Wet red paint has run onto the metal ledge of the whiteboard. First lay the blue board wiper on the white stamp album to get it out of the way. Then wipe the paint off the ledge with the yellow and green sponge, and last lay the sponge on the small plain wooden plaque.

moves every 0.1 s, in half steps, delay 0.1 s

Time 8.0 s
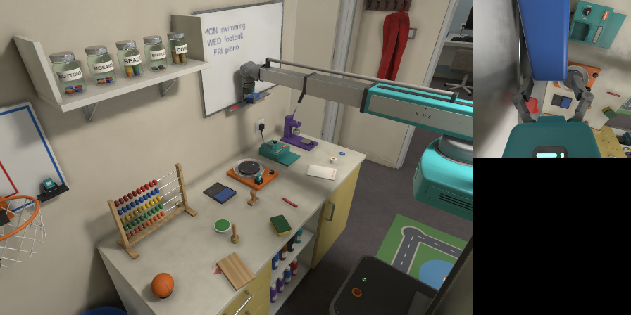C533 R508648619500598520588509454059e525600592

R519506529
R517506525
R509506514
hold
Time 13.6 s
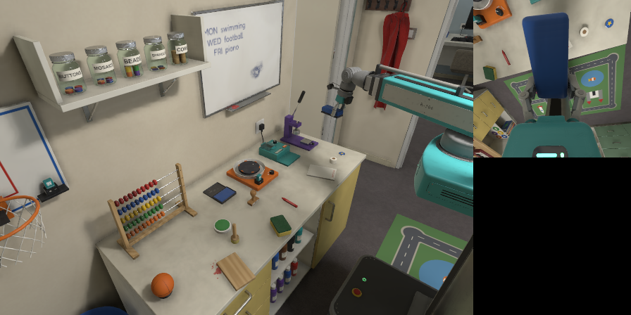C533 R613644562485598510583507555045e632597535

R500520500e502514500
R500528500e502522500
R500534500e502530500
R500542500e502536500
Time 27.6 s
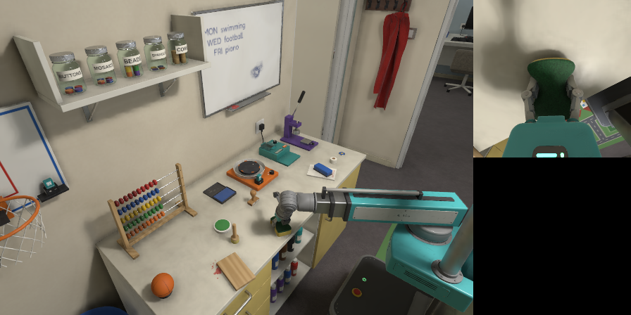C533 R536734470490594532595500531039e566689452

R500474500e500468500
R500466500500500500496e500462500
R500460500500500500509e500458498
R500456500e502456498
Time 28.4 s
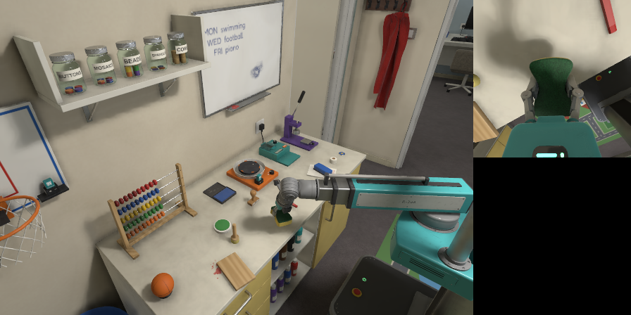C533 R536716470489594533595500531040e566672452

R500452500e502456500
R500450500e502456498
R500450500e502456498
R502450500e502456500
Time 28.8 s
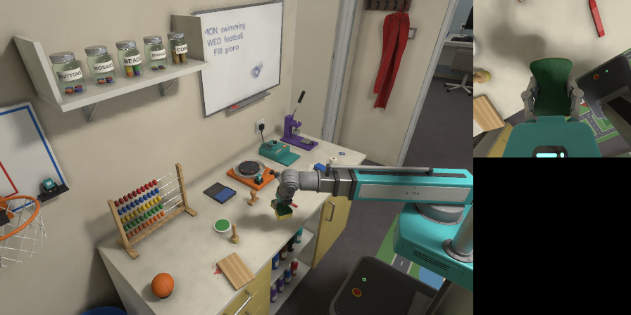C533 R536706470489594534595500531040e566662452

R502450500e502456500
R500450500e500456500
R498450500e500456500
R500452500e500456500
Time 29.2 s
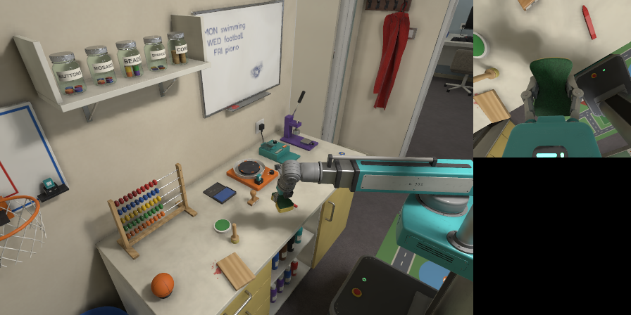C533 R536696470489594534595500531040e566652452

R500452500e500456500
R500450500e500456500
R500450500e500456500
R500450500e502456500
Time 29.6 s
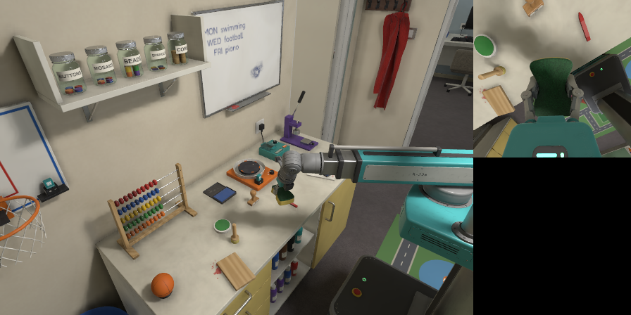C533 R536686470489594534595500531040e566642452

R500450500e500456500
R500450500e500456500
R500450500e500456500
R500450500e500456500
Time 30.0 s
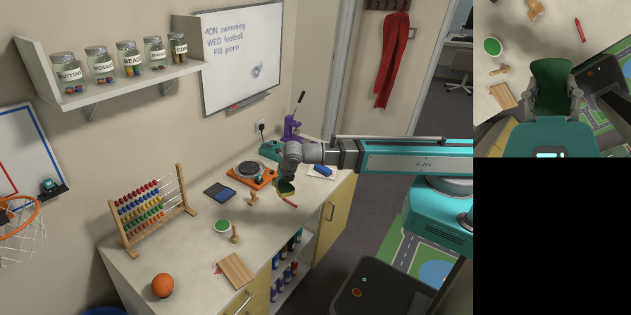C533 R536676470489594534595500531040e566632452

R500452500e500456500
R500450500e500456500
R500450500e502456500
R500450500e502456500
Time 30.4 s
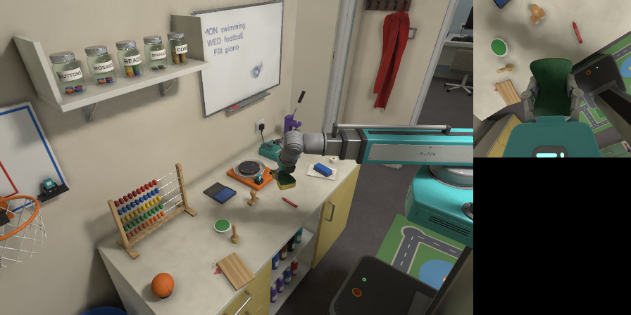C533 R536666470489594534595500531040e566622452

R502452500e502456500
R502450500e502456500
R500452500e500456500
R498450500e500456500
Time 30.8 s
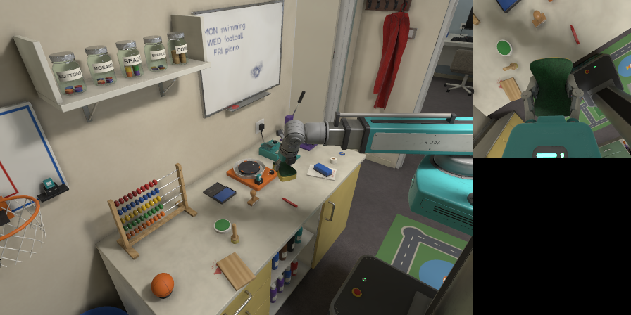C533 R536656470489594534595500531040e566612452

R500452502e500456500
R500456500e500456502
R500462500e500456504
R500472500e500464502
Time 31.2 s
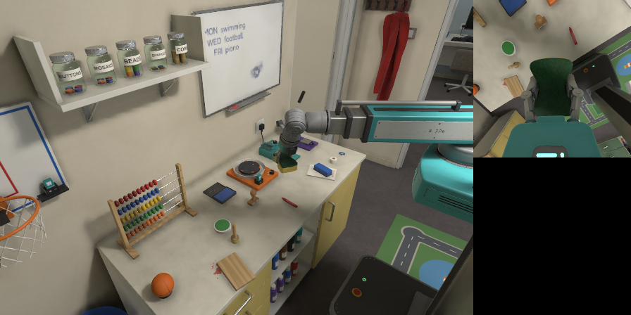C533 R536646470490594533595500531040e566602452

R500484500e500478500
R500492500e500488500
hold
hold
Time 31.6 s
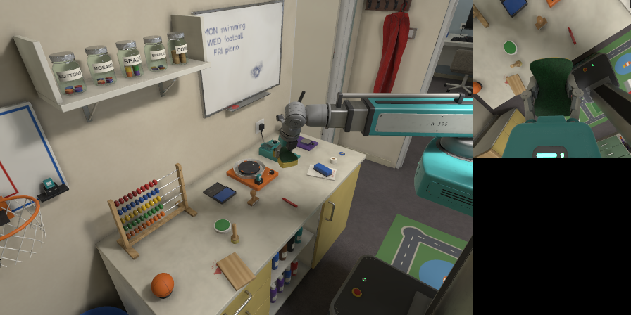C533 R536641470490594532595500531040e565597452

hold
hold
R493506524500496500500
R484506549500494500500
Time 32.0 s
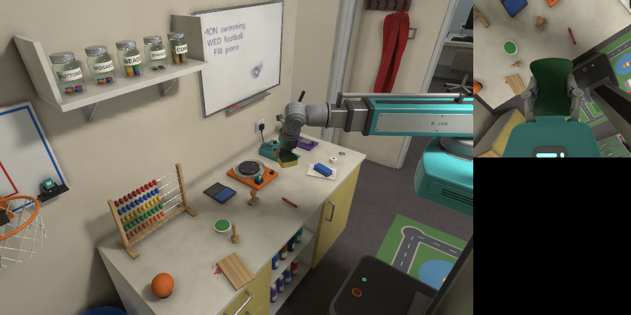C533 R536642471490594532595500531040e565596452

R472506573500492500500
R468506587500488500500
R467504593500488500500
R467504595500488500500
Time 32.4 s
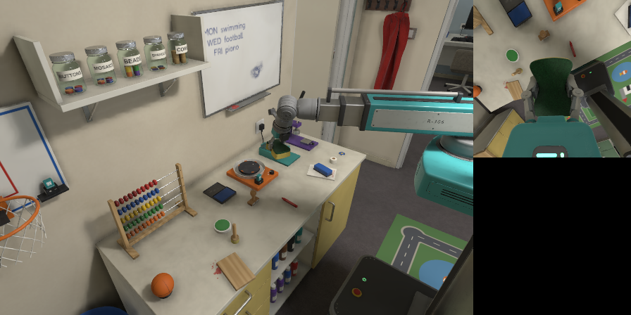C533 R530642487487594531592500538040e561596465

R467506593502488500500
R467506593502488500500
R467504593500488500500
R467504593500488500500
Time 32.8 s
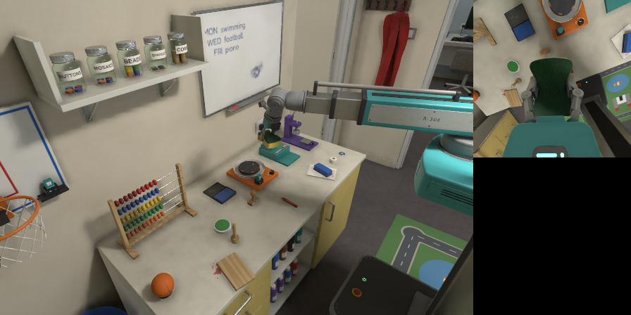C533 R523642508485594530589500546040e554596483

R467504593502488502500
R467506593502488502500
R467506593502488500500
R467506593500488500500
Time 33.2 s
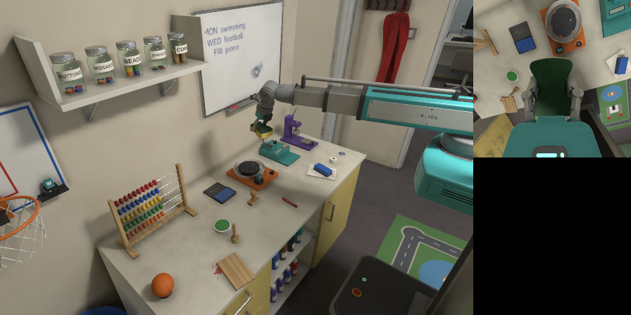C533 R515642529481594528584500554040e548596502

R467504593500488500500
R467504593500488500500
R467504593502488500500
R467506593502490500500
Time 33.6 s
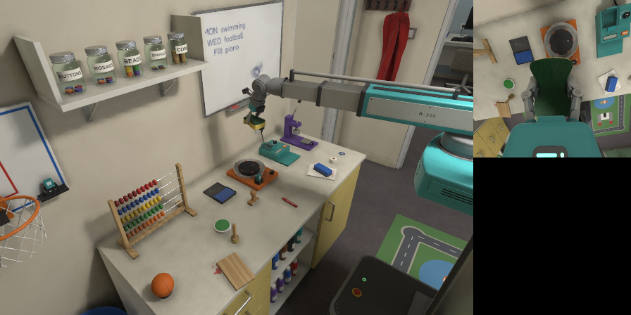C533 R508641549479594526578500562040e541596521

R467506593500488500500
R467506593500488500500
R467506593500488500500
R467506593502488500500
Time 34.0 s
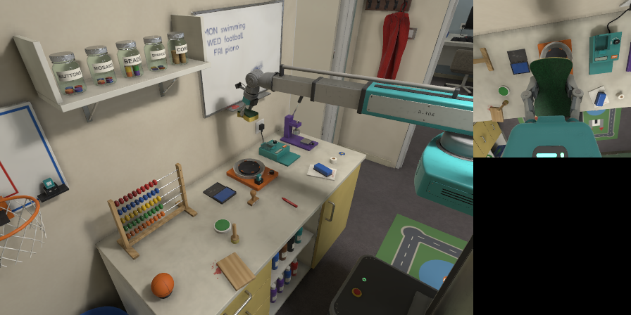C533 R501642570477594524572500569040e534596541

R467506593502490502500
R467504593500490502500
R467504593
R468506591
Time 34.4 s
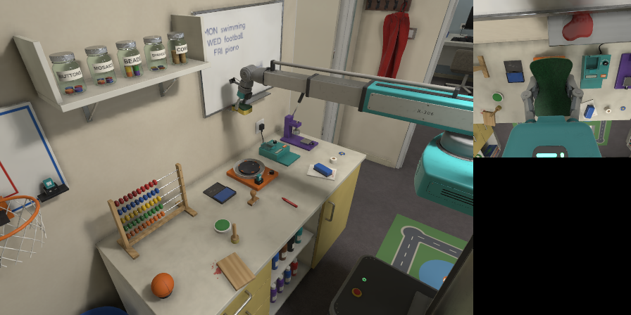C533 R494641590474594522567500574040e527596562

R474506573
R483504551
R493504526
hold
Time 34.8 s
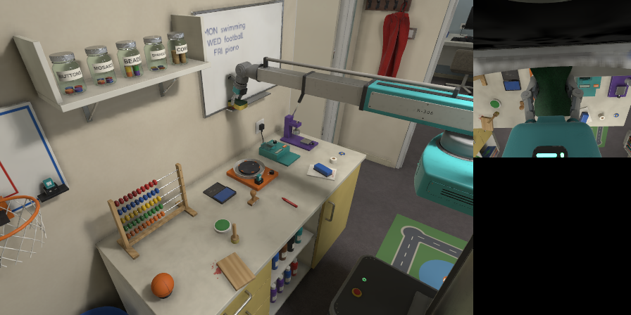C533 R489642605475594522567500574040e521596577

hold
hold
hold
hold
